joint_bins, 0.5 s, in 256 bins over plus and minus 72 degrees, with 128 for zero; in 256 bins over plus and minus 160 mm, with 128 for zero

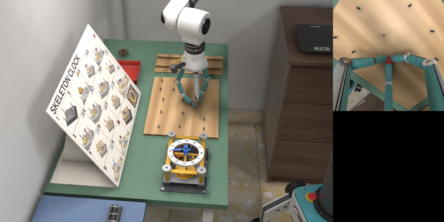R joints 101 45 -111 96 -87 73 -39, 529 -176 25, -1 0 -100, -3 -100 0, 8, tips 0 -10 198, 10 6 199, -8 5 198. Torso joints 308. Base. Camera 770 931 946, -10 -76 -65, -99 15 -2

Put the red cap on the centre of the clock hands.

129 105 135 114 134 134 143 0 128 128 128 128 127 128 128 128 128 128 128 128 128
